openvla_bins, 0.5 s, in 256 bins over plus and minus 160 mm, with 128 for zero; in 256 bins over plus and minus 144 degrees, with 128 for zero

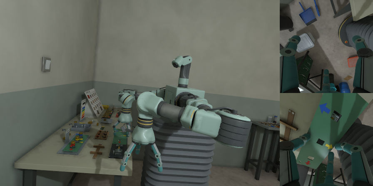R -109 277 1038, -11 99 11, 99 10 8, 63, tips 0 -56 146, 16 26 143, -17 26 143. L 1 275 619, -11 99 11, -14 -13 98, 142, tips 0 82 147, 71 -41 147, -71 -41 147. Base. Camera 488, 11 -99 -11

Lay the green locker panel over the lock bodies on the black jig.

125 153 127 128 128 128 86 128 128 128 128 128 128 128 128 128 128 128 128 128 128 128 255 128 128 128 128 128 128 128 128 128 128 128 128
